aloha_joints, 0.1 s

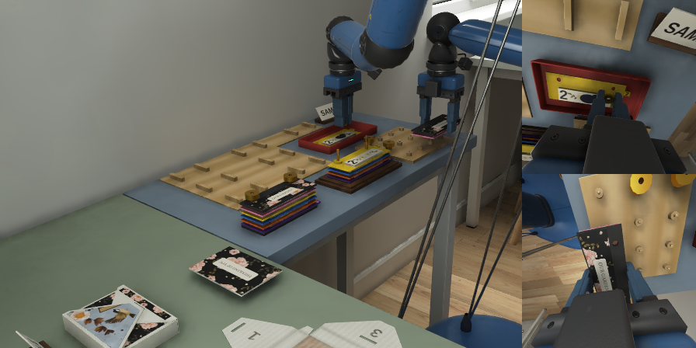R joints -11 -26 127 0 -102 -80, 270 -179 52, 0 0 -100, 100 1 0, 57. L joints -38 29 63 0 -92 37, 496 -107 42, 0 0 -100, -1 -100 0, 17. Torso joints 666. Base. Camera -392 1066 504, 66 -65 -38, -71 -70 -6
[-0.659, 0.504, 1.103, 0.002, -1.606, 0.647, 0.18, -0.192, -0.454, 2.225, -0.001, -1.772, -1.391, 0.61, 0.666, 0.000, 0.000, 0.000]

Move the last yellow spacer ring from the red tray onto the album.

[-0.656, 0.384, 1.335, 0.002, -1.719, 0.644, 0.14, -0.194, -0.455, 2.227, -0.002, -1.772, -1.389, 0.56, 0.666, 0.000, 0.000, 0.000]
